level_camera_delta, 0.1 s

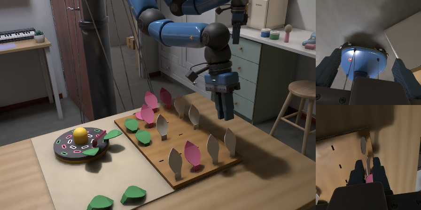R 181 430 773, 14 96 -25, 47 -29 -84, 18. L 357 391 1447, 0 100 0, -19 0 -98, 94. Base. Camera 581, -1 45 89, 100 3 0

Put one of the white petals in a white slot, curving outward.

R498501498500500500500 L498499498500500500500 B508515500
